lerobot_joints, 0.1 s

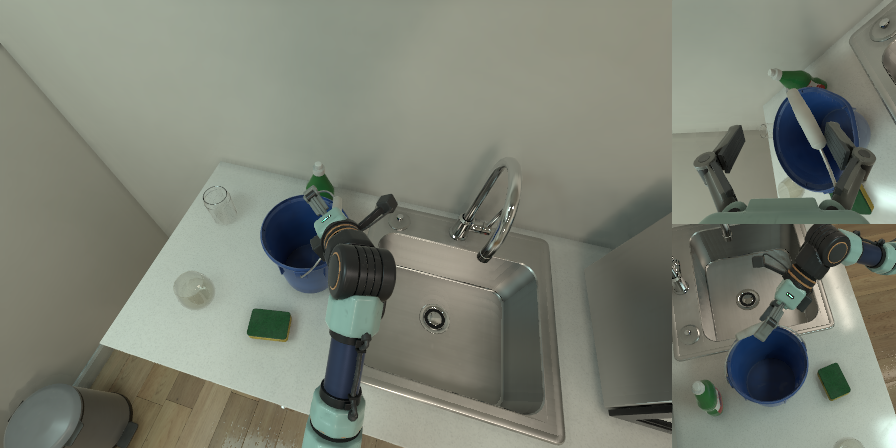R joints -5 24 104 22 -76 42, 605 136 286, 71 43 -55, -19 -65 -74, 96. Torso joints 513. Camera 267 19 792, 52 15 -84, 28 -96 0
{"j1.pos": -4.7, "j2.pos": 24.3, "j3.pos": 103.8, "j4.pos": 22.4, "j5.pos": -75.7, "j6.pos": 41.7, "grip.pos": 100, "t1.pos": 512.7}

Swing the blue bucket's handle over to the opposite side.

{"j1.pos": -8.7, "j2.pos": 24.8, "j3.pos": 106.8, "j4.pos": 19.0, "j5.pos": -77.6, "j6.pos": 37.7, "grip.pos": 100, "t1.pos": 512.7}
